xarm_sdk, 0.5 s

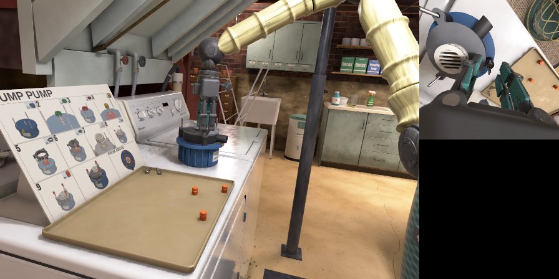R 635 -476 161, 0 0 -100, -29 96 0, 39. Camera 539 472 342, 8 -97 -24, -99 -10 7
arm.set_servo_cartesian([635.4, -475.7, 160.9, 179.9, 0.3, -163.2])
arm.set_gripper_position(299)

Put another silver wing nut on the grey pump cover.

arm.set_servo_cartesian([672.7, -451.8, 188.8, 180.1, -0.1, -115.6])
arm.set_gripper_position(201)
